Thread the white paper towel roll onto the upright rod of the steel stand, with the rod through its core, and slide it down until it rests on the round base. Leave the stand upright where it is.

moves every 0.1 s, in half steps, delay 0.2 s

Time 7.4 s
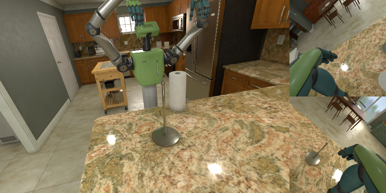C526 R495487470499600500528501404096t515488623i521606624m504606625r487607622l472604602e417485504 L581487484499600500472500596096t515512623i521394624m504394625r487393622l472396602e617494556

hold
Rt500499499i500502499
Rt500492497i500509496m500505498r500503499
Rt499485492i500518490m500514492r500509495l499505497
Rt500480487i500521486m500517489r500516490l499511492
Rt500483487i500517488m500515488r500517488l498518484
Ri500510490m500509492l499514487
Rt500494494i500505494m500508493r500507494
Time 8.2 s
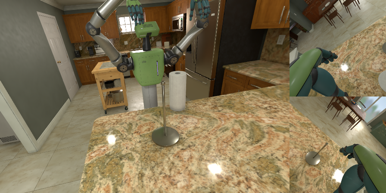C526 R495487470499600500528500404096t515474616i521620618m504618619r487615617l471609599e417485504 L581487484499600500472500596096t515512623i521394624m504394625r487393622l472396602e617494556

Rt500498497r500506495l499504495
Rl499503496
R501502498
R503508491500504500500
R507516475498508499500
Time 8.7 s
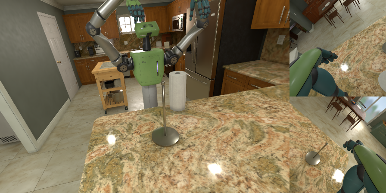C526 R495487470499600500528500404096t515464606i521629607m504630608r487630606l470623586e417485504 L581487484499600500472500596096t515512623i521394624m504394625r487393622l472396602e617494556

R511528459496514499500
R513542445494520498500
R518556432492522497500
R521568420491524497500
R522582410487526495500e514524456
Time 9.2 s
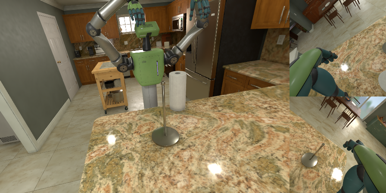C526 R497493462500600498517498402096t515464606i521630607m504631608r487631605l470623585e418486501 L581487484499600500472500596096t515512623i521394624m504394625r487393622l472396602e617494556

R523598406482526496500
R527612408481524495500
R530626411481520493500
R532640418480514491500
R534658429481508489500
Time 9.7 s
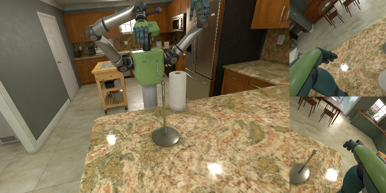C526 R504517437502599484494484401096t515464606i521630607m504631608r487631605l470624585e422493490 L581487484499600500472500596096t515512623i521394624m504394625r487393622l472396602e617494556

R539666452483500488500e520554445
R544680478487492483500e521556448
R556668499498480476500e513560452
R568644512512470468500e506560460
R571620526522466463500e500558466
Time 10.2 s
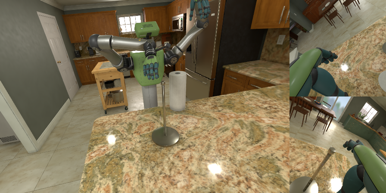C526 R515561421512594469487471405096t515464606i521630607m504631608r487631605l470624585e428507474 L581487484499600500472500596096t515512623i521394624m504394625r487393622l472396602e617494556

R569598533526464463500e495554473
R563568531526464463500i502499501e490546479
R558544528526464463500i502498501e489542483
R551530529526466463500e488540485
R542526532526468463500e490540488
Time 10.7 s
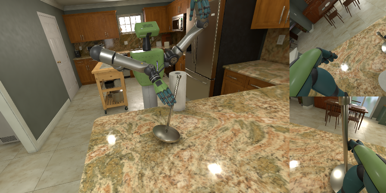C526 R534591429549587496510490401096t515464606i520631606m504631608r487631605l470624585e428522465 L581487484499600500472500596096t515512623i521394624m504394625r487393622l472396602e617494556

R534520536526468465500i501499501e490540488
R527514537524468464500i500499501e489540490
R518508538523470466500
R509504539525472467500i499500500
R502502537523472466500i499501500l499502498
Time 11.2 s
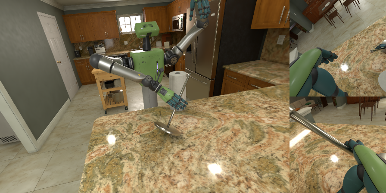C526 R546596439570563533540505408096t515464606i522629607m504631608r487631605l470624584e426532462 L581487484499600500472500596096t515512623i521394624m504394625r487393622l472396602e617494556

R494500534520474469500
R488498534521476471500
R484498532520478473500
R482496525518480475500
R479494522515482478500
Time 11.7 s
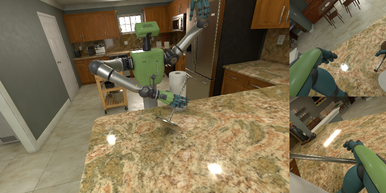C526 R546595451572532562563507423096t515464606i521630607m504631608r487631605l469626582e424541461 L581487484499600500472500596096t515512623i521394624m504394625r487393622l472396602e617494556

R477496522514484479500l500499501
R478496520512486483500
R481496517509488486500
R483496513509490488500
R487498508508492490500
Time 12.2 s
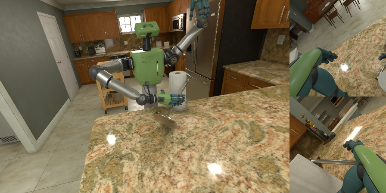C526 R540593458565509576576503435096t515464606i521630607m504631608r487631605l469625583e421548460 L581487484499600500472500596096t515512623i521394624m504394625r487393622l472396602e617494556

R490498505505494493500l501500501
hold
R499500502
hold
hold
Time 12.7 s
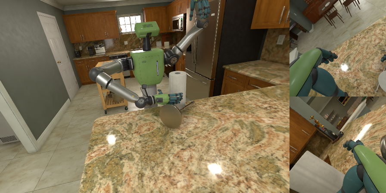C526 R537592460560500580580500440096t515464606i521630607m504631608r487631605l469625583e420551460 L581487484499600500472500596096t515512623i521394624m504394625r487393622l472396602e617494556

hold
R501498509501504498500e495500502
R504496523501510498500
R513496541500512500500
R521494552500512500500
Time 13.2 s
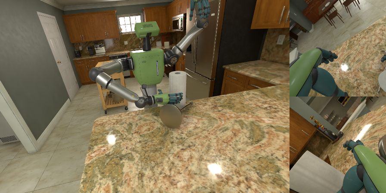C526 R537592461561500579579500439096t515464606i521630607m504631608r487631605l470625584e420551460 L581487484499600500472500596096t515512623i521394624m504394625r487393622l472396602e617494556

R533496557502508501500
R538498552t500503503i500496504m500497503r500496503l501498502
R542500547t500505505i500494505m500495505r500494505l501497504
R540500542t500507506i500493505m500492506r500491507l502495506
R532500535t500510507i500493505r500494504l502492508
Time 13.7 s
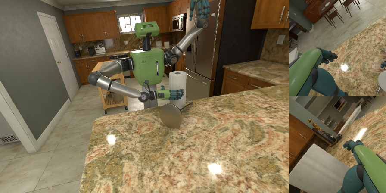C526 R544591474567499574574501433096t515464607i521629608m504630608r487630605l470624584e417559461 L581487484499600500472500596096t515512623i521394624m504394625r487393622l472396602e617494556

R525500526i500494504m500494504r500495504l501496504
R512500513t500501501i500495504m500496504r500496503l501496504
Rt500498499m500496503
R500500500t500499499l500498502
Rt500502501i500497502m500496503r500496503l500497503
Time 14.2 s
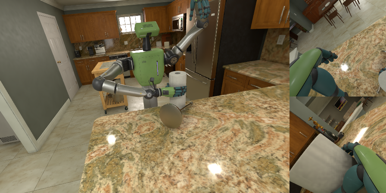C526 R551591482567499574574501433096t515475615i521619616m504621616r487621613l472617592e421568460 L581487484499600500472500596096t515512623i521394624m504394625r487393622l472396602e617494556

Rt500504503i500495504m500496504r500495503l500495504
Rt501504503i500495503m500496503r500495503
Rt500504503i500494504m500494504r500495503l500495504
Rt500504502i500496502m500494503r500496503l500495503
Rt500504502i500498501m500494503r500496503l500496503
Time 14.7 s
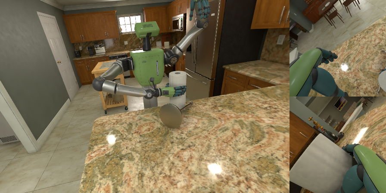C526 R552591482567499574574501433096t515476617i521614620m504615621r488615617l472611597e421568460 L581487484499600500472500596096t515512623i521394624m504394625r487393622l472396602e617494556

Rt500503502m500494502r500495503l500494504
Rt500499500i500497501m500499500r500493502
Rt500511503i500490503m500496500r500497501
Rt500525506i500484505m500493501r500496501
Rt501535506i499480505m500489501r500495501
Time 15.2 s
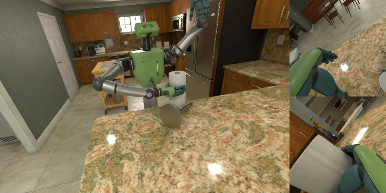C526 R552591482567499574574500433096t515479619i521611622m504609624r488609621l472604602e421568460 L581487484499600500472500596096t515512623i521394624m504394625r487393622l472396602e617494556

Rt500531505i499479505r500493502l500498501
Rt499532504i499477506m500486502l500497502
Rr501491502l500499501
Ri500479505
Rl500498501
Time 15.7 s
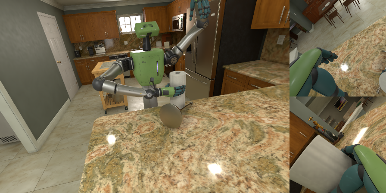C526 R551591482567499574574501433096t516488622i521606624m504605624r487606622l472601604e421568460 L581487484499600500472500596096t515512623i521394624m504394625r487393622l472396602e617494556

Rt499527502l499500500
hold
hold
R500488500500502500500t498525502r501494501l500503498
R500472500498506499500
R498452499498508499500
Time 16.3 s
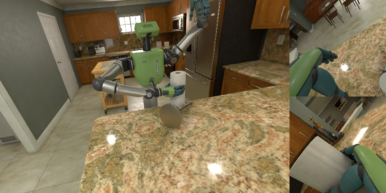C526 R551591482567499574574501433095t516493623i521603625m504602626r487602622l472601604e421568460 L581487484499600500472500596096t515512623i521394624m504394625r487393622l472396602e617494556

R497434497500508500500t500524501m501491501l500503498
R495416490501512498500
R492406482501514498500
R483404466501514498500
R478406454501516498500
